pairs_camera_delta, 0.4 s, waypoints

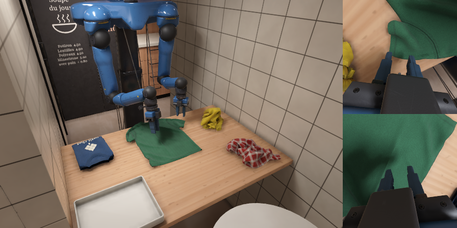R -95 94 1256, 11 95 30, -41 32 -85, 32. L 65 1 1459, 1 88 48, -95 -14 28, 34. Base. Camera 829, 1 -86 -52

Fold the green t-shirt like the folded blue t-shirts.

R: position x=+153 y=+37 z=-25 rotation rx=+1.3 ry=+23.2 rz=+5.7 | L: position x=+15 y=+16 z=+2 rotation rx=-0.3 ry=-5.5 rz=-2.8 | base forward=+0 left=+0 turn_left=+0.0
